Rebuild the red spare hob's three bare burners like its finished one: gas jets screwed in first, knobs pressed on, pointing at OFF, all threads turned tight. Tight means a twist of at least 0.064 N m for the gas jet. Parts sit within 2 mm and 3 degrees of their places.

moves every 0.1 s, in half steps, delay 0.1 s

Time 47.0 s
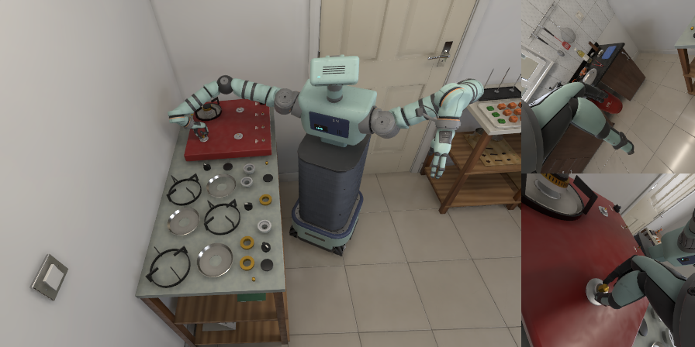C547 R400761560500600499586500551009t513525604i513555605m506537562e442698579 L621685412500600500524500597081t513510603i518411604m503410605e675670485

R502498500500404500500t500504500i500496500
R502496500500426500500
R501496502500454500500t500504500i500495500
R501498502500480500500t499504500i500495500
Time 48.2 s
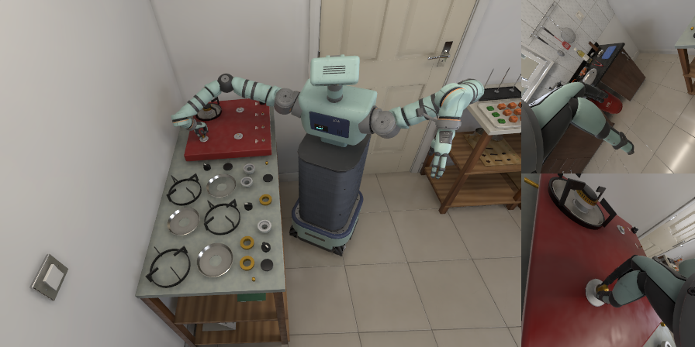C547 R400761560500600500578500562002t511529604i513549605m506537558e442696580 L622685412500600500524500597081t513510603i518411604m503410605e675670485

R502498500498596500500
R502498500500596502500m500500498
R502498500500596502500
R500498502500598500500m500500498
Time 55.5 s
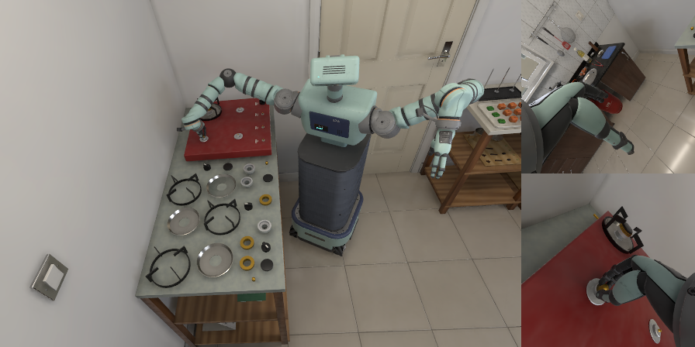C547 R400761560500600500514500599008t513530604i520549606m506552605e445693586 L622685412500600500524500597081t513510603i518411604m503410605e675671485

hold
Rt501516493m500494497
Rt502518493i497486495m500493497
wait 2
R504498501498514500500
R504498501498534500500
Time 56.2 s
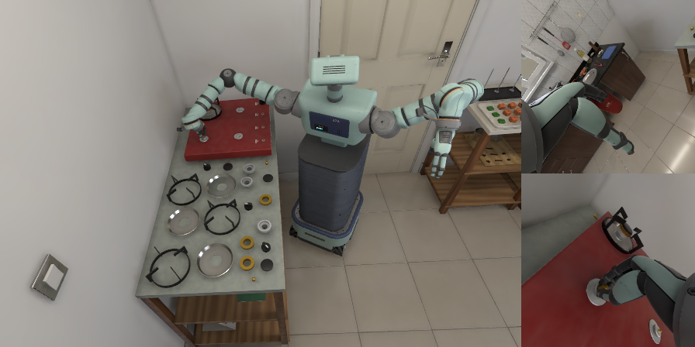C547 R400761560500600501514499599006t513531604i520549606m505550605e445693586 L622685412500600500524500597081t513510603i518411604m503410605e675671485

R502498500500566500500
R502500500500594500500
R502500500498604500500
R502498500498606500500
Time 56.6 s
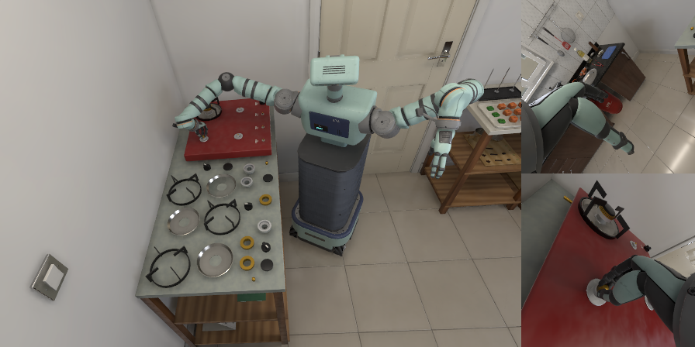C547 R399761560500600500558500582005t512531604i519547606m505550605e443696581 L621685412500600500524500597081t513510603i518411604m503410605e675671485

R504498501500606500500
R504498501500602500500t505518492i499490496m500491496
R502498499500584500500
R502498499500564500500
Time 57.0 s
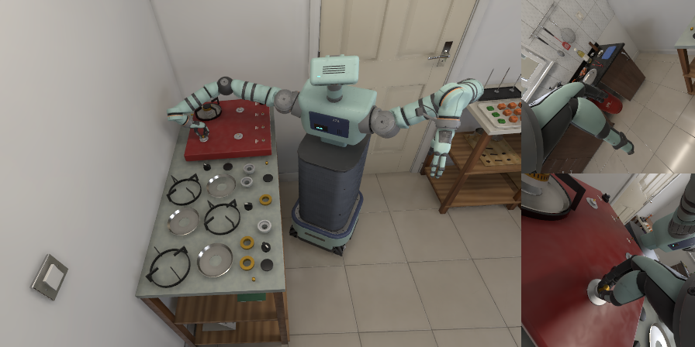C547 R399761561500600500599500516004t508531604i519544605m505551605e441700580 L621685413500600500524500597081t513510603i518411604m503410605e675671485

R502498499500556502500t509517493i498494497
R502496499500554502500
R502496499500554500500t511517493m499489495
R502498499500554500500
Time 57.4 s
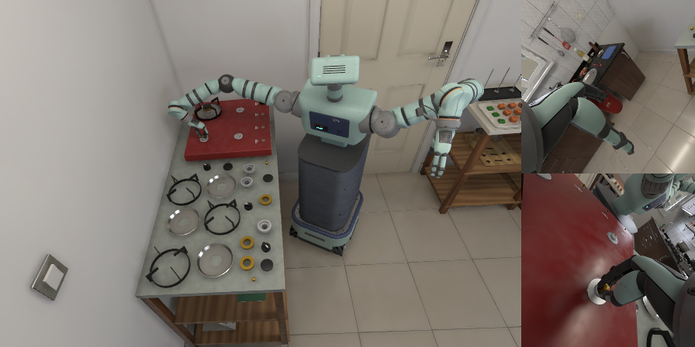C547 R399761561500600500596500471002t507532603i520543604m506552605e443699583 L622685413500600500524500597081t513510603i518411604m503410605e675671484

R503498497500552500500
R503496497500552500500
R501496496500554502500t508517493i499498499m499487495
R501496496500554502500
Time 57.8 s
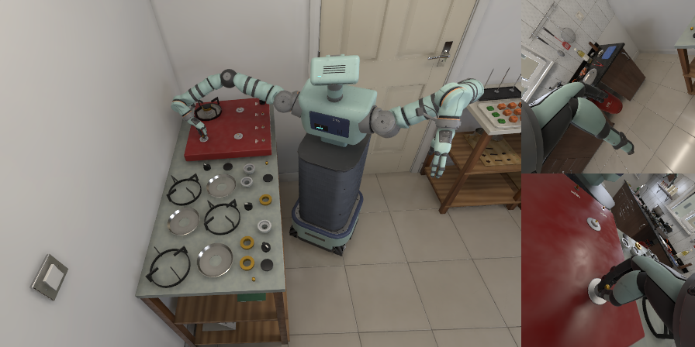C547 R400761561500600500577500436001t511532603i519540603m506553605e446694587 L622685413500600499524500597081t513510603i518411604m503410605e675671484

R501496496500554500500
R501498496500554500500t502515494i500501501m499485494e525474525
R499498496500552500500
R499498496500552500500t500516493i499499500m499487494
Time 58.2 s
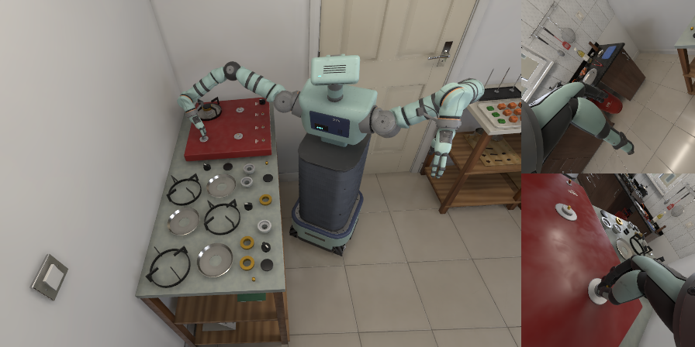C547 R400761561500600500545500410000t515534603i519538602m505553605e451687592 L622685413500600500524500597081t513510603i518411604m503410605e675671484

R499498496500554500500t501517493i499499500
R499498496500550500500
R497498495500532502500m500487494
R495498497500512502500t503514495m500490496
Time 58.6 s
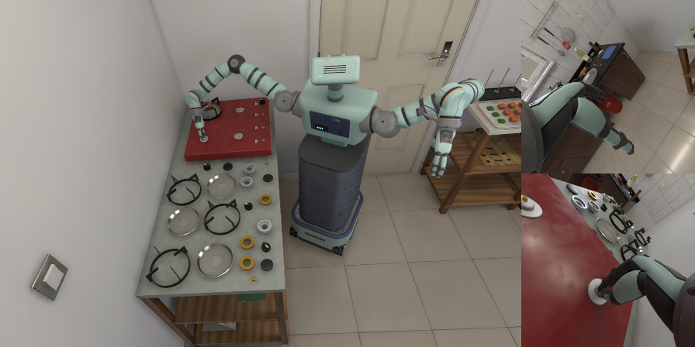C547 R401761561500600500507500400000t511533604i517535601m505553605e457681597 L622685413500600499524500597081t513510603i518411604m503410605e675671484

R495498497500504500500t501505498m500497499
R495498497500504500500t501500500m499501500
Rt502499500i500502500m499501500
Rt502499500i501504501m499502500
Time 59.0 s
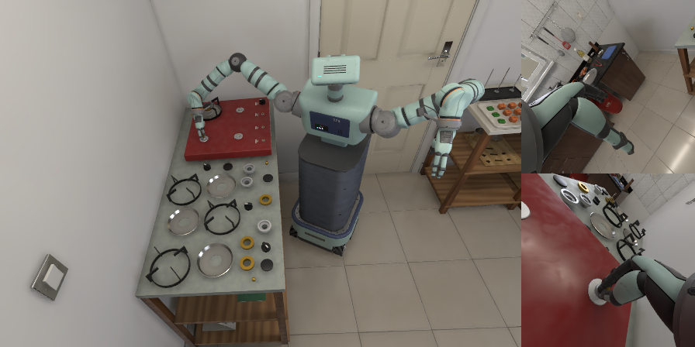C547 R401761561500600500500500400000t509531604i517534601m505553605e458680597 L622685413500600500524500597081t513510603i518411604m503410605e675671484

R494490499t502499499i501505501m500503500
R494484499t502495500i502513503m500507501
R496478499t502494500i502521504m500505500
R497472497t502495501i502525505m500502500
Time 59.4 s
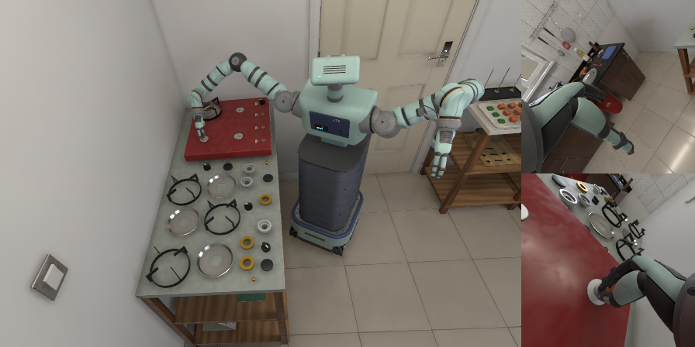C547 R401760561500600500500500400006t510528604i518536600m505557605e458680597 L622685413500600500524500597081t513510603i518411604m503410605e675671484

R497476497i502526505m500498500
R500484500i501510502m501497500
Rt501499500i500498500
Ri500494500
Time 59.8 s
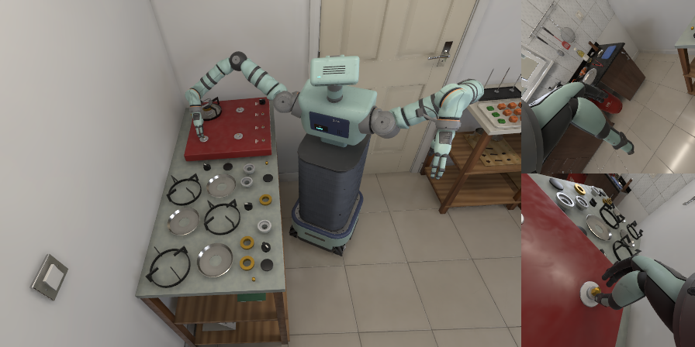C547 R400756560500600500500500400024t512523604i520563605m505558605e460678597 L621686412500600500524500597081t513510603i518411604m503410605e675671484

Ri500495500m500499500
hold
hold
hold
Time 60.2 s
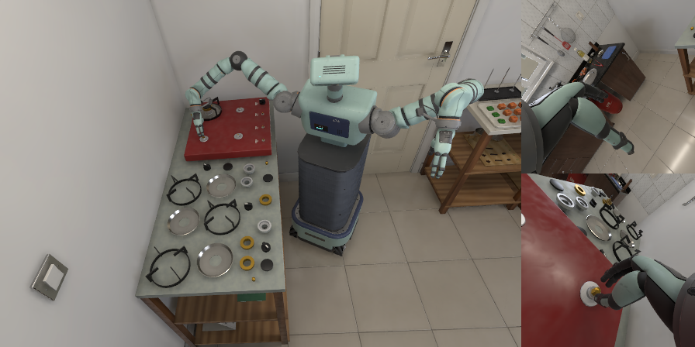C547 R400756561500600500500500400021t513523604i520557605m506556605e460678598 L622685413500600500524500597081t513510603i518411604m503410605e675671484

hold
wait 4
Rt500499500i500502500
Rt500492502i499510502m499493495
Rt500481502i497521502m499482480
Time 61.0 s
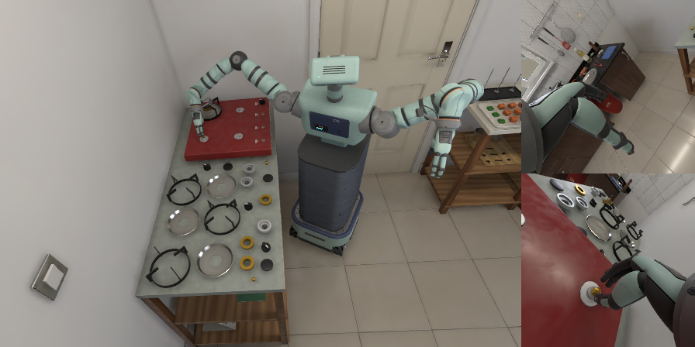C547 R400756561500600500500500400022t513522604i520557605m506556605e460678598 L622685412500600500524500597081t513510603i518411604m503410605e675671484

Rt500473500i497527499m499482468
Rt500475497i495522496m501490466
Ri495512497m501497481
Rm500499492
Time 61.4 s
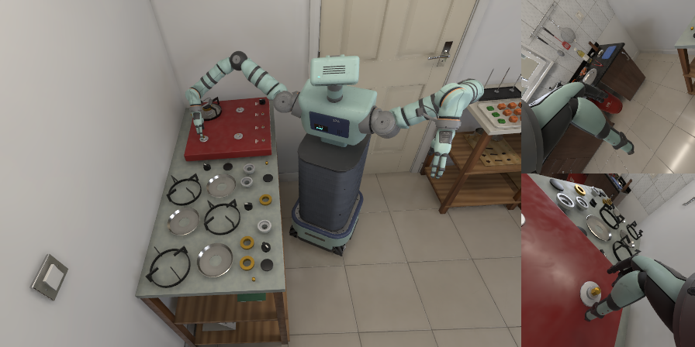C547 R400756561500600500500500400054t513494605i516586605m505536569e460678598 L622685412500600500524500597081t513510603i518411604m503410605e675671484

Rm500500496
hold
hold
R502490500
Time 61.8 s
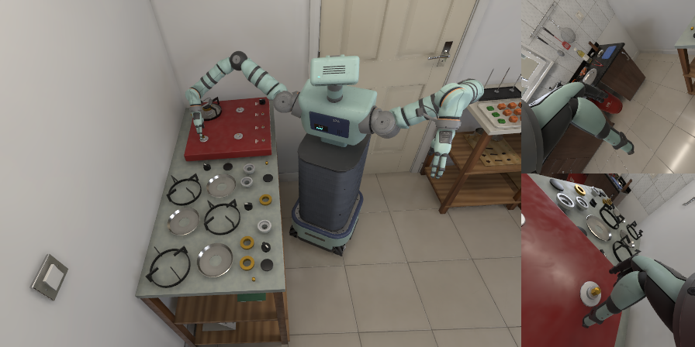C547 R400756561500600500500500400060t513490603i513587604m505536563e460678598 L622685412500600500524500597081t513510603i518411604m503410605e675671484

R502484500
R501480502
R501480502
R502486500
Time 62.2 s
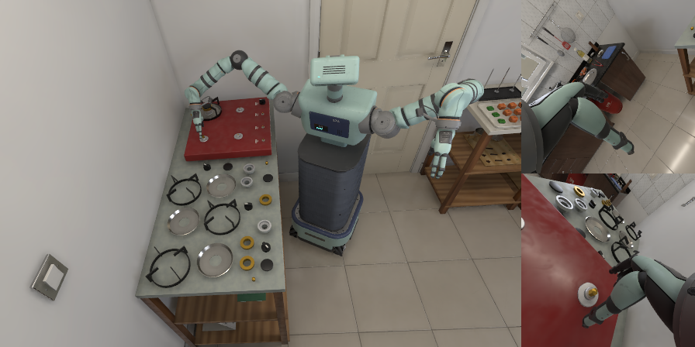C547 R400753561500600500500500400060t513490603i513587604m505536563e461677598 L622685412500600500524500597081t513510603i518411604m503410605e675671484

hold
hold
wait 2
B502502498
B506507492
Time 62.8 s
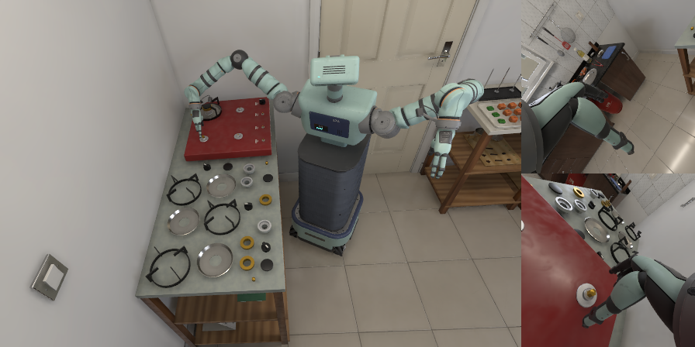C547 R400752560500600500500500400060t513490603i513587604m505536563e461677598 L622685412500600500524500597081t513510603i518411604m503410605e675671484

B513514483
B520522475
B527529467
B533535460
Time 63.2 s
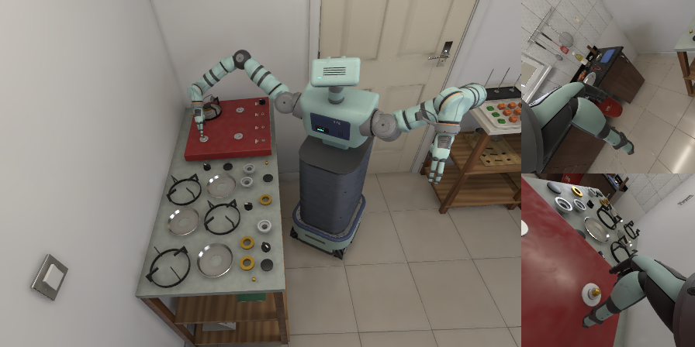C547 R403752562500600499495499400060t513490603i513587604m505536563e466677596 L617685404500600499529501596081t513510603i518411604m503410605e674671472

B538539454
B541542450
B544545446
B546546444
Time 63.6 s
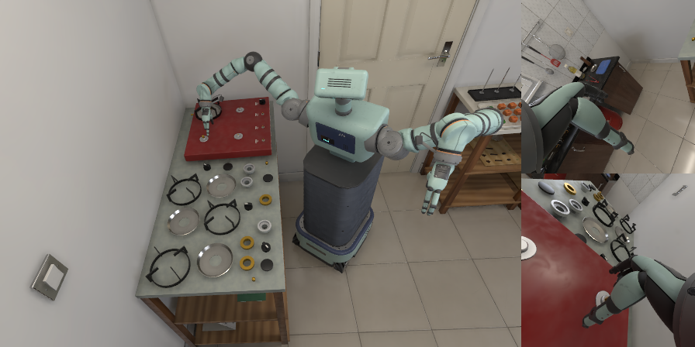C547 R413752563500600500481500402060t513490603i513587604m505536563e479677588 L603685376500600500542500591081t513510603i518411604m503410605e668671436

B546547444
B545546445
B543544447
B540541452
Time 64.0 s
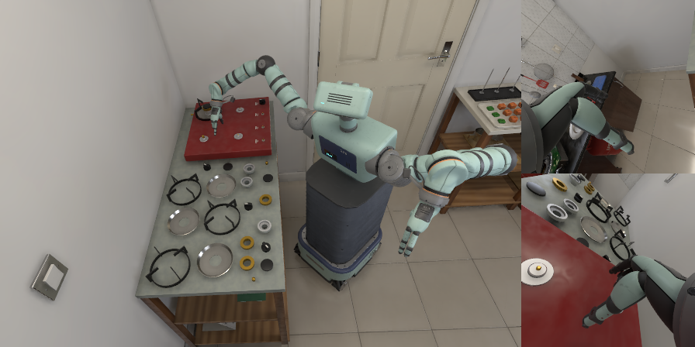C547 R424752562500600500464500407060t513490603i513587604m505536563e494677576 L580686345500600500557500582081t513510603i518411604m503410605e654671394

B536537457
B530531463
B524525470
B517519478
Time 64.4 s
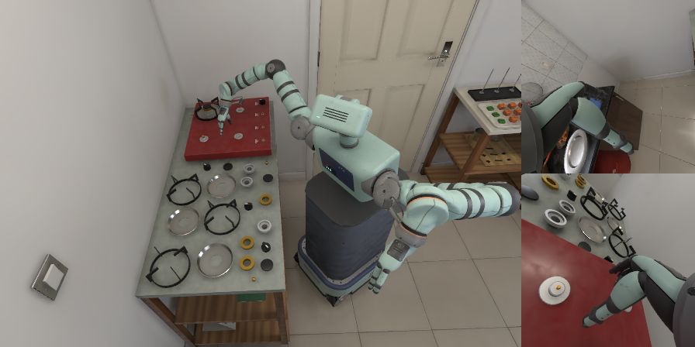C547 R433752560500600500452500412060t513490603i513587604m505536563e505677565 L558686324500600500568500574081t513510603i518411604m503410605e639671363

B510512487
hold
hold
hold
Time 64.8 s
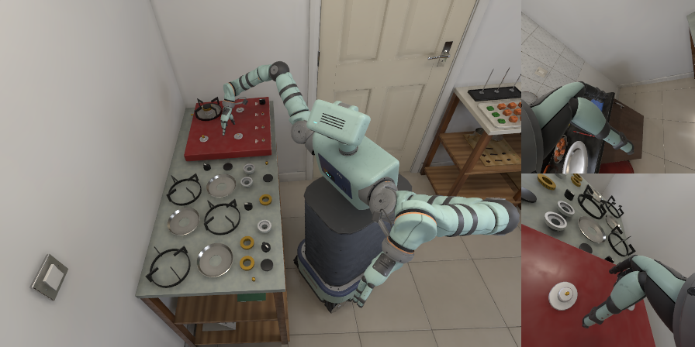C547 R437752559500600500448500415060t513490603i513587604m505536563e508677560 L550686318500600500571500571081t513510603i518411604m503410605e633671353

hold
hold
hold
hold
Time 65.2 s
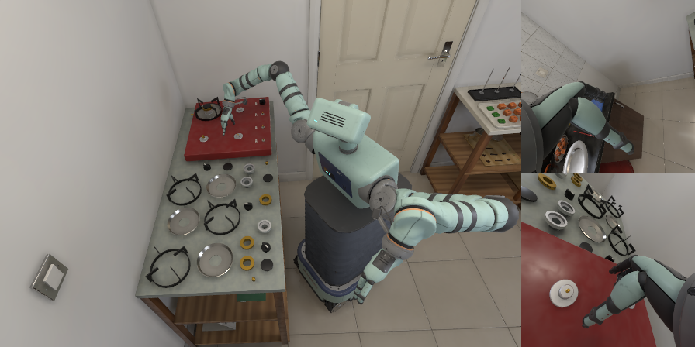C547 R436752560500600500448500414060t513490603i513587604m505536563e508677561 L550685319500600499571500571081t513510603i518411604m503410605e633671353

hold
hold
hold
hold
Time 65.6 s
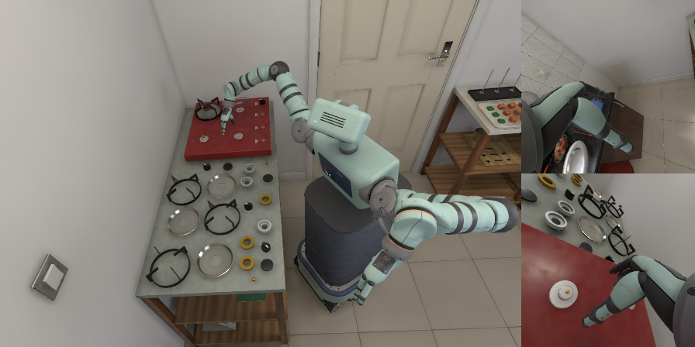C547 R436752560500600500448500414060t513490603i513587604m505536563e508677561 L550685319500600500571500571081t513510603i518411604m503410605e633671353

hold
hold
R502494499t500502501i500499500
R502486486500498500500t500511501i500494501
R502478469500494500500t500516501i499489500
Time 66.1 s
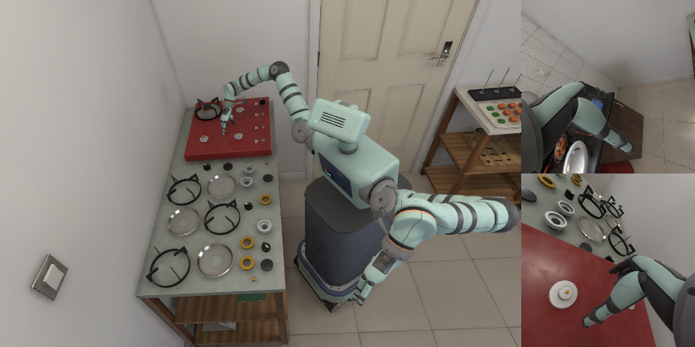C547 R436752560500600500448500414059t512490603i513586605m505536563e508677561 L550685319500600500571500571081t513510603i518411604m503410605e633671353

R501480447500490500500t500512500i500491499
R500488428500490500500t500510500i500494499
R498496413500488500500t500512500i500493499
R496500402498486500500t500513500i500488500
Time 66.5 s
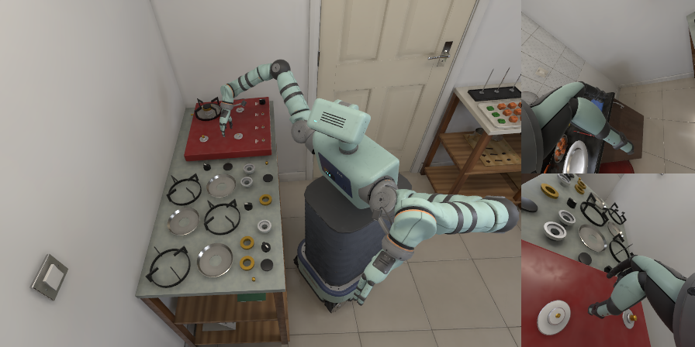C547 R436749549500600501454501411037t513505604i513574605m505536563e509674559 L550685319500600500571500571081t513510603i518411604m503410605e633671353

R497502398498484500500t500511500i500488500
R500502397498484501500t500499500i500497500
R502502397500486502500t500504499i500494499m500500499
R504502396500484500500t500501500i500498500e471518499
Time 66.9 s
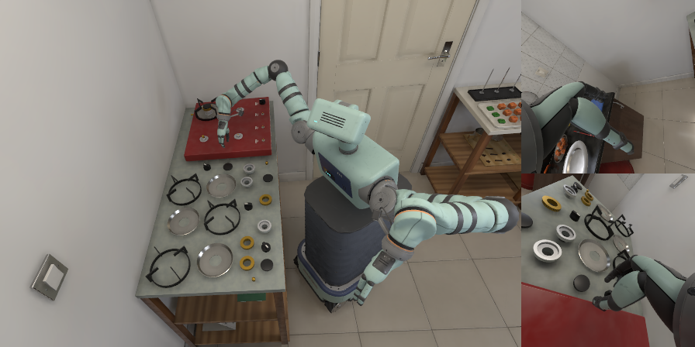C547 R435750526500600500464500407020t513517605i513563605m505536563e506674558 L550685319500600500571500571081t513510603i518411604m503410605e633671353

R504504396498482500500t500504500i500496500e465528501
R504504396498482501500e457534499
R506504398498480501500t501511498i501489498m500500498
R508502397498478500500t500502500i500498500m500500501
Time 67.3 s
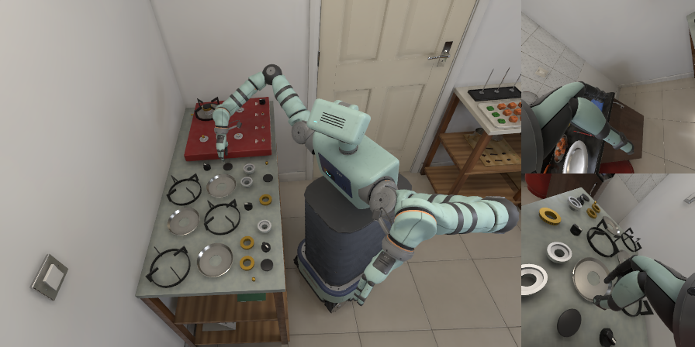C547 R436751503500600501477501403016t513520605i513559605m505536562e498679557 L550685319500600500571500571081t513510603i518411604m503410605e633671353

R510504397498478500500t501508498i501492498m500500499
R510504397498480501500t499496501i499504501m500500501
R514502398498480501500
R516502399500480500500e428588459
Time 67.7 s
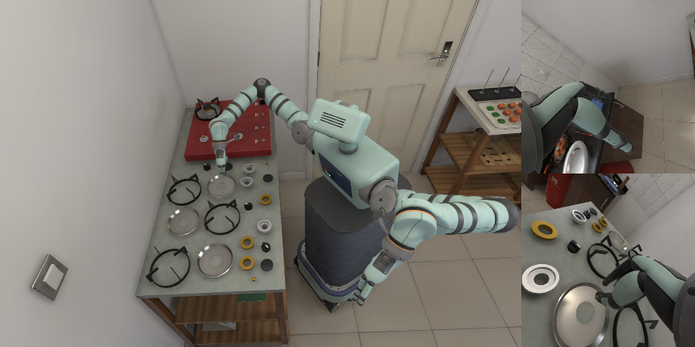C547 R438753480500600500493500400006t513526604i514553604m505536561e485697557 L550685319500600500571500571081t513510603i518411604m503410605e633671353

R520504400500480500500t500498500
R526504399500480502500
R532502401500482502500
R535502404498484501500
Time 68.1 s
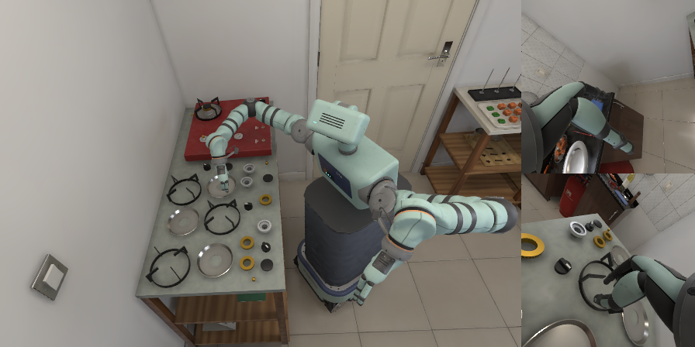C547 R442754457500600501509501400013t513521604i513558605m505536562e470713545 L550685319500600500571500571081t513510603i518411604m503410605e633671354

R539504405498484500500
R541504405498484500500
R542504408498486501500
R542504408500486502500
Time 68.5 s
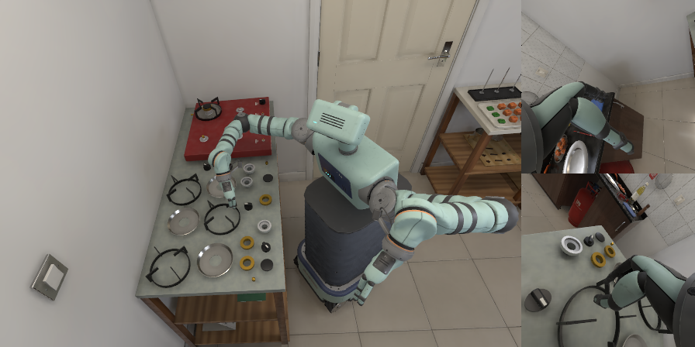C547 R451755435500600500521500402013t513521604i513558605m505536562e461721527 L550685319500600500571500571081t513510603i518411604m503410605e633671354

R541502405500484500500
R535502404498486500500
R531504403498490500500
R529504402498494501500
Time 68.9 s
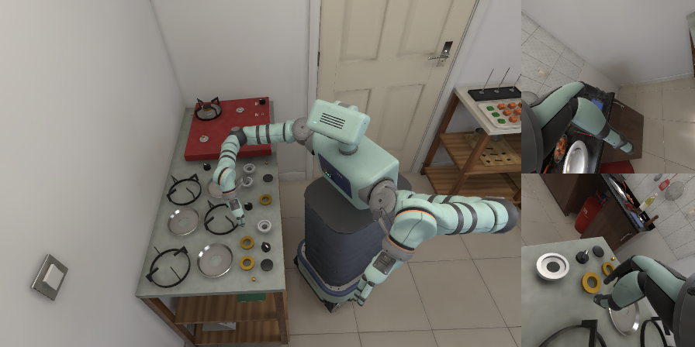C547 R459757413500600501532501405013t513521604i513558605m505536562e456724506 L550686319500600500571500571081t513510603i518411604m503410605e633671354

R525504403498496501500
R521504402498496500500
R517504401498496500500
R515508403
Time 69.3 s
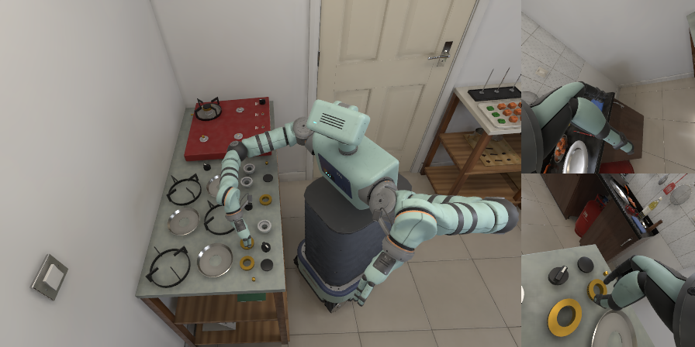C547 R465758391500600501537501407013t513521604i513558605m505536562e457725483 L550686319500600500571500571081t513510603i518411604m503410605e633671354

R515514411498498501500
R512520422498496501500
R509528442
R505534466
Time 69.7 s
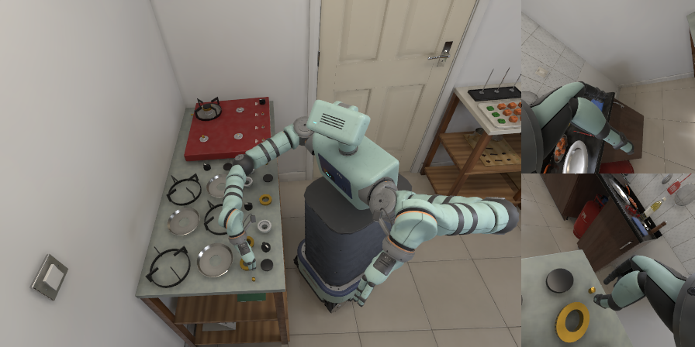C547 R469762370500600501540501408013t513521604i513558605m505536562e465725463 L550686318500600500571500571081t513510603i518411604m503410605e633671354

R500530485498500501500
R498522500
R499512504
hold
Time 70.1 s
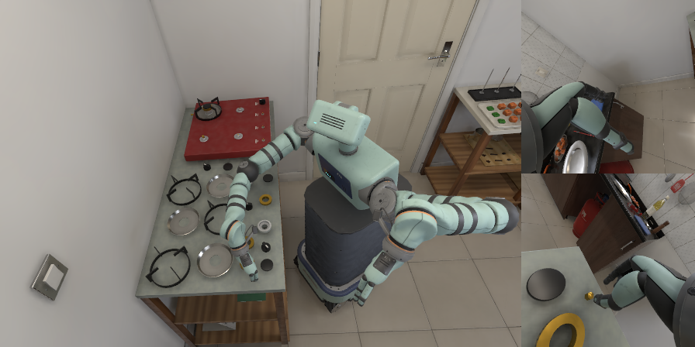C547 R470769365500600501540501408013t513521604i513558605m505536562e468728458 L550686319500600500571500571081t513510603i518411604m503410605e633671354

hold
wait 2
R501496504
R499494506
hold
